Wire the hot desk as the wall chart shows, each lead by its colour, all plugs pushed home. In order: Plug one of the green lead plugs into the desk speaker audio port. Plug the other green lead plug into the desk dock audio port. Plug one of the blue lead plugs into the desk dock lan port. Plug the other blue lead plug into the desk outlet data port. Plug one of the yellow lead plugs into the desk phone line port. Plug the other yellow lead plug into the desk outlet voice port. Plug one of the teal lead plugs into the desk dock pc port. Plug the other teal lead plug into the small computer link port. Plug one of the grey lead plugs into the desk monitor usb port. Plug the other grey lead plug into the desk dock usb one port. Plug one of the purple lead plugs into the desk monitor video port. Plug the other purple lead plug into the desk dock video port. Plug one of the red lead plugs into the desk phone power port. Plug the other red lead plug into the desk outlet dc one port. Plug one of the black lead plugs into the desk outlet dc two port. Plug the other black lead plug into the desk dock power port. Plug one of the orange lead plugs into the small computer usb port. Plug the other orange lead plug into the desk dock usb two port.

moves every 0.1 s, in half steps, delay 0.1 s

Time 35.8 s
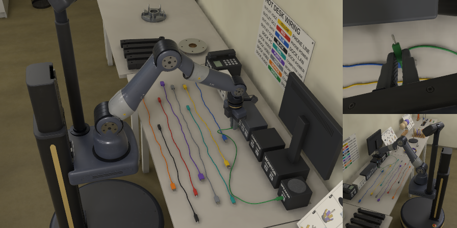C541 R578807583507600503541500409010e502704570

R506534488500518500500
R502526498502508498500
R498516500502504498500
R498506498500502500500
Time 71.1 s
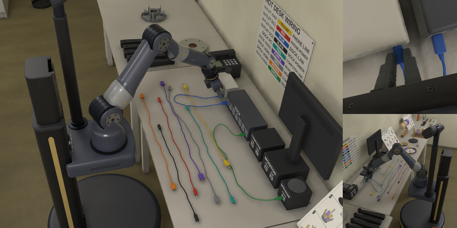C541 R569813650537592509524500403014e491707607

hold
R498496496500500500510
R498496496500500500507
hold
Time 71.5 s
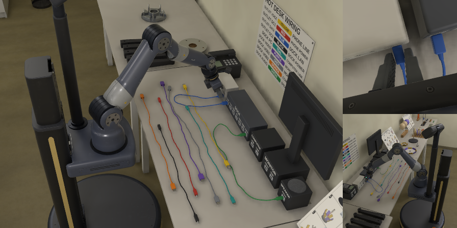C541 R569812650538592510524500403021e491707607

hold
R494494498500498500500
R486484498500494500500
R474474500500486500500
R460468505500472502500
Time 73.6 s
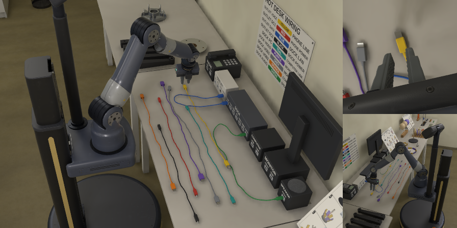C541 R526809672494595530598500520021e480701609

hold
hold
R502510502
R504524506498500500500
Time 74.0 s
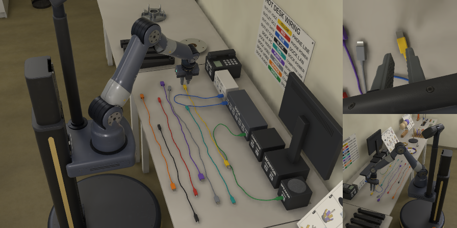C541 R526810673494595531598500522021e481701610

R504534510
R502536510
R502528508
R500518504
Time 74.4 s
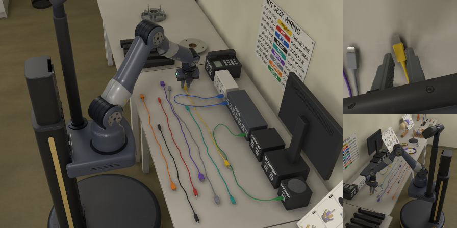C541 R526818675493595529598500522021e484705613

hold
R498500498
hold
hold
R500498498500500500479
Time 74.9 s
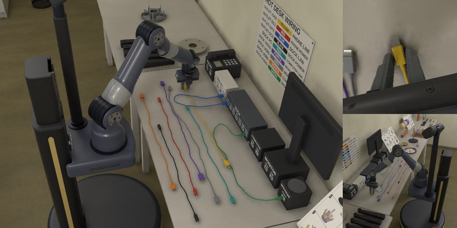C541 R526819675493595529598500522021e485707615

hold
hold
hold
R498492498
R498482498502502500500
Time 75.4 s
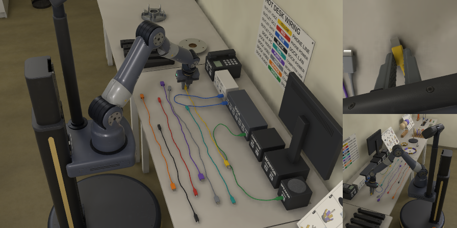C541 R526819675493595529598500522014e485707615

R500466500502506500500
R502450500500510500500
R504444506500516500500
R510452518500528502500
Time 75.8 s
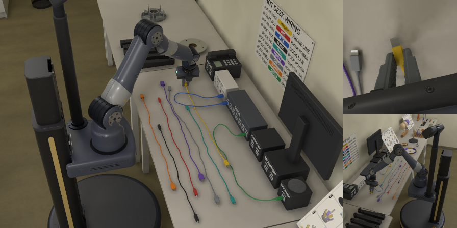C541 R527813676495595530598500518014e482704612

R519464530500542502500
R525476540500552500500
R527486548502556500500
R529492547502558500500
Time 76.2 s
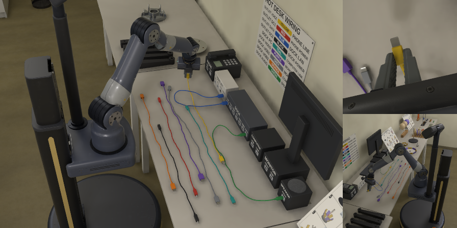C541 R530805682503595530599501489014e479703613

R529496547502558500500
R529496547500560500500
R527498548500560500500
R529498547502560500500
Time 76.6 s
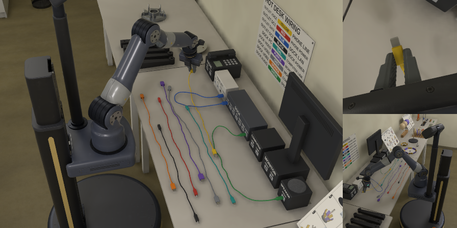C541 R537804693515595526585501448014e480708620

R529502547502558500500
R529504545502558500500
R525510542500556498500
R523518536500548498500
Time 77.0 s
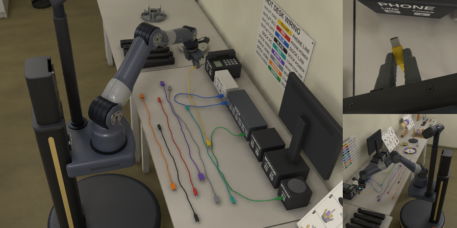C541 R543805703525595517555501416014e482718630

R518526524502534500500
R514532512502524500500
R508528504500514500500
R504520502500508500500
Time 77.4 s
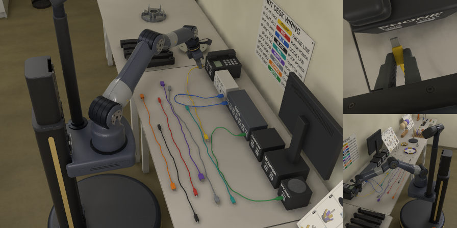C541 R548811709529595509529501404014e484729637

R502510500
hold
hold
hold
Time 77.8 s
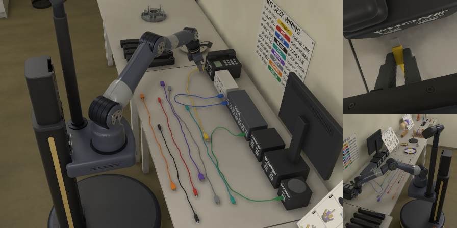C541 R549814710530595508526500403014e485732638

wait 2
R502498498500502498500
R504498498500502496500
R506498500500502496500
R506498500
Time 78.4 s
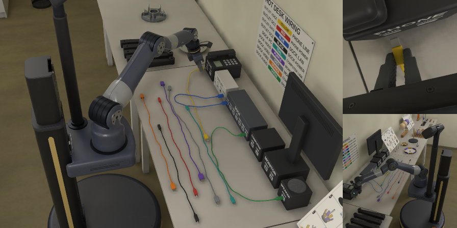C541 R549814710531595508525500403014e485732638

R508498500502502498500
R508498500
R510498502
R510498502
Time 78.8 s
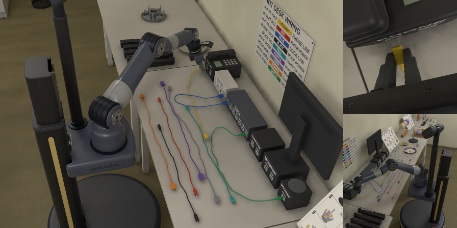C541 R551814710532594508524500403014e486733639

R510498502
R514498502
R516498502
R516498502
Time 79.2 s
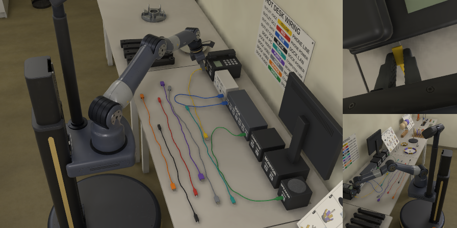C541 R553814711532595508524500403014e487736639

R520498502
R522498504
R520498504
R524498504
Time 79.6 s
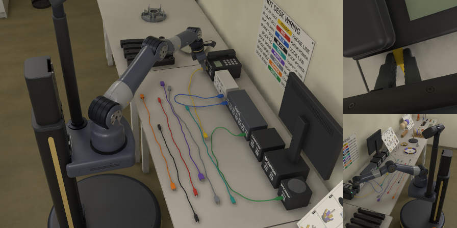C541 R554814711531595507524500403014e488739640

R528498505
R502500498502500496500
hold
hold
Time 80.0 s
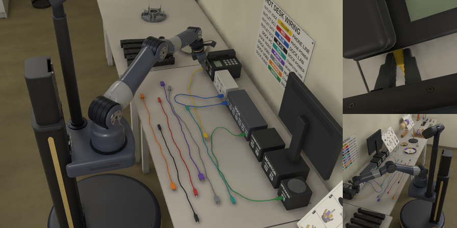C541 R554814711531595507524500403014e488739640

hold
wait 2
R502498496502500496500
R498498496
hold
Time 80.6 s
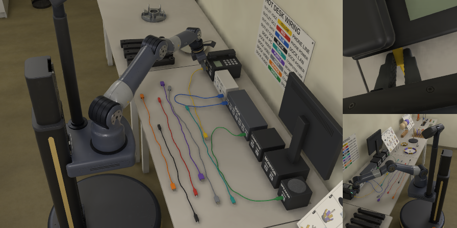C541 R554814711532594508524500403014e488737640

hold
R498498496500500500510
R498498496500500500507
hold
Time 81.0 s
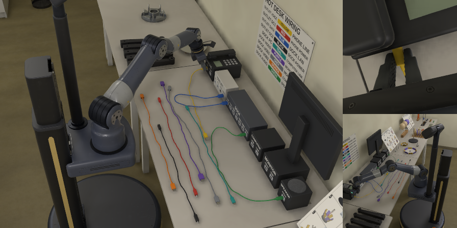C541 R554814711532594508524500403020e487736639

hold
R498496498
R492486496500504500500
R484476490500508500500
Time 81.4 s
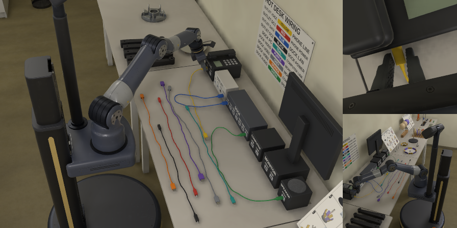C541 R554814711533594508524500403021e487736639

R475466468500516500500
R475462442500524502500
R480466408500534502500
R490478382498542500500
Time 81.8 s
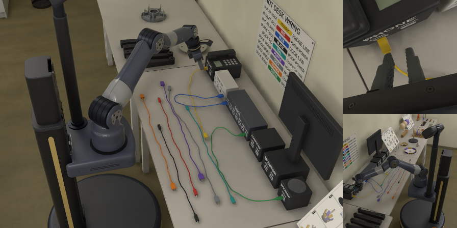C541 R549807702533594504510501400021e484726635

R494484364498546500500
R493488360500548502500
R495492356500548502500
R495496354500550502500
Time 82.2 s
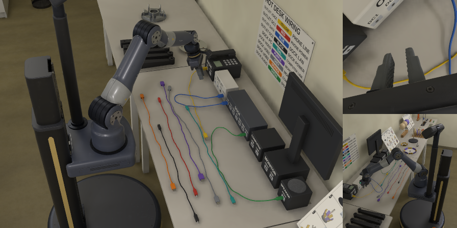C541 R548804674532594492475500403021e481710622

R495498352500550502500
R495498352498550502500
R495498354498550502500
R495500352500550500500
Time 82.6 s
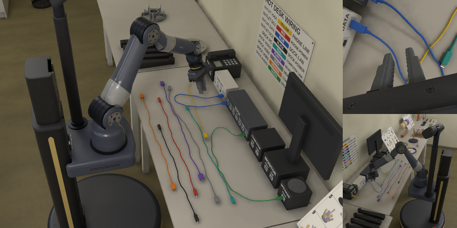C541 R547804642526595481442500419021e480700608

R495500354500550500500
R495502356498548502500
R495504358498548502500
R496508364500548500500
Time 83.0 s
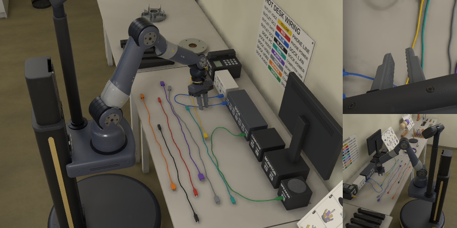C541 R545804611517595474417500445021e479694595

R496514382500544500500
R496518408500538500500
R499520446500528500500
R500518476498518500500
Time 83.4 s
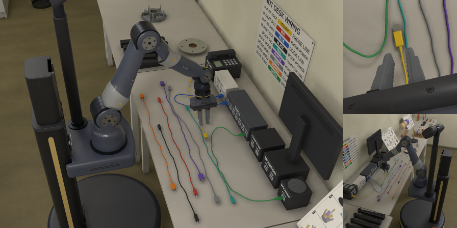C541 R544807589508595470404500473021e481693586

R500510492498510500500
hold
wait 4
R500500500
hold
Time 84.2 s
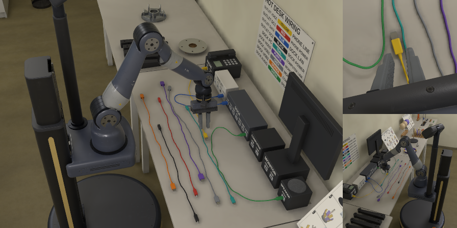C541 R544810587506595469402500479021e483694586

hold
hold
R504510496508500502500
R508524490516500502500
R508532488516500502500
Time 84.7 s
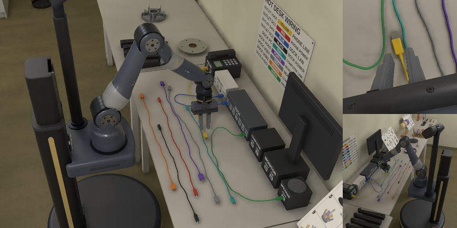C541 R545811587505596473402500479021e484695585

R506534488512498502500
R502528492
R500518494502500500500
R498508498
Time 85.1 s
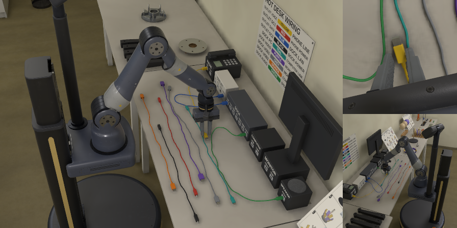C541 R546818585505598480402500478021e488697583

hold
R500500500
hold
R500498498500500500479
hold
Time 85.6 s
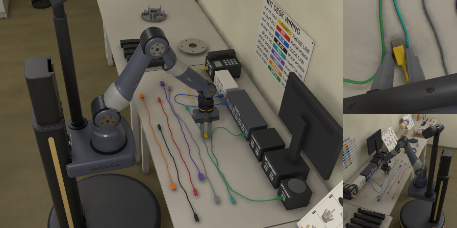C541 R546819584505598480402500478021e489698583

hold
hold
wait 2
R498490500500498500500
R498476500500496500500
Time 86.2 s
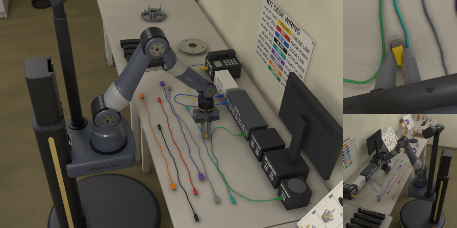C541 R546818584505598480402500478014e489697583

R500458504500492500500
R502448512500484500500
R505450534500472500500
R509462560500462500500
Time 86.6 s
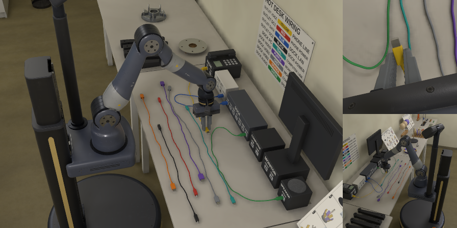C541 R547809587507598480405500469014e484694582

R513474582500452500500
R516484596500444500500
R518492602500442500500
R518496606500440498500
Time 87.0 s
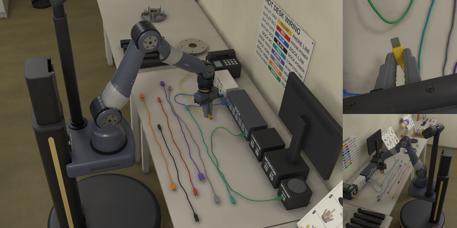C541 R550804605513598484423500436014e481694588

R518498602502442498500
R518498602502442500500
R518500602500442500500
R518500602500442498500
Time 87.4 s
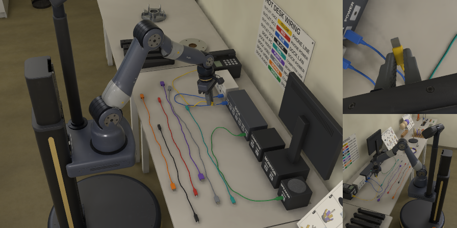C541 R554804628519598491458500409014e483697597

R516502600502442498500
R516504598502444500500
R516510588502448500500
R515518572500454500500
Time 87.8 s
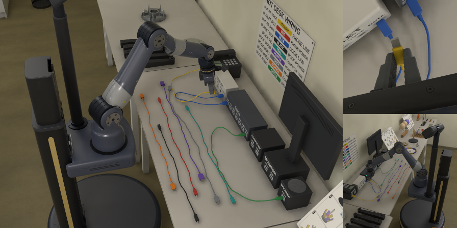C541 R558805650521598500500500400014e487703606

R513526544500466498500
R510530522502476498500
R506524508502486500500
R504516500
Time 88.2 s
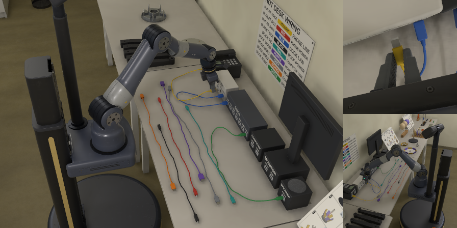C541 R561811659521598505524500403014e491709611

R500508498500498500500
hold
hold
hold
hold
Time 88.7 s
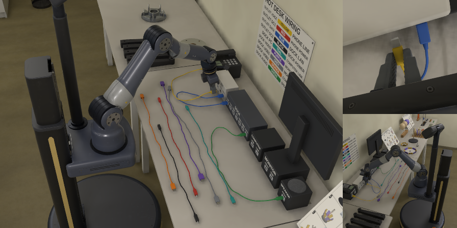C541 R561813659521598506525500403014e492711612

hold
R498496496
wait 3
R500498500
R504498500
R506500500
